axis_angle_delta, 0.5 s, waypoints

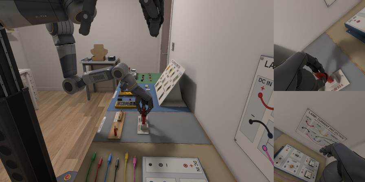R 488 -258 490, 0 0 -100, 100 0 0, 96, tips 15 -12 123, 21 106 124, 4 106 125, -13 107 122, -28 104 102. L 507 123 108, -1 0 -100, -100 -6 1, 9, tips 18 -36 124, 24 -59 125, 6 -59 125, -10 -40 59, -21 -40 54. Base. Camera 548 -510 482, -11 92 -38, 99 12 0

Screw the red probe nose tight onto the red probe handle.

right position: 0.1 0.0 0.0; rotation: -0.81 0.59 -0.07 0.1
left position: 0.2 0.2 0.0; rotation: -0.01 -0.01 -1.00 48.2; gripper: 1.0; thumb: -0.4 0.1 0.0; index: 0.0 0.1 0.0; middle: 0.1 0.0 0.0; ring: 0.0 -0.1 0.1; little: 0.0 0.0 0.2
base: 0.0 0.0 0.0
